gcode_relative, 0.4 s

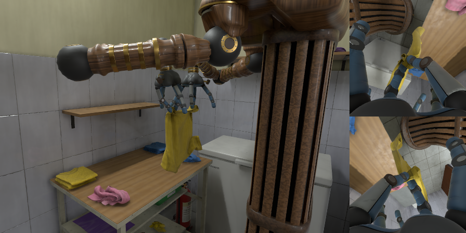R 376 -93 458, -11 15 -98, -35 92 19, 0, tips 0 -9 181, 116 0 177, 0 11 180, -124 0 174. L 377 99 461, -11 -15 -98, 43 88 -18, 2, tips 0 10 181, 115 0 177, -1 -12 181, -116 0 177. Base. Camera -196 890 592, 57 -81 -17, -82 -58 3

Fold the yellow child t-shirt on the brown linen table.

T1 G91 G1 X-3.6 Y0.0 Z-59.2 A0.1 B0.3 C1.3 S0.0
T2 G91 G1 X-4.1 Y-0.1 Z-58.4 A-0.2 B0.3 C-1.5 S0.0
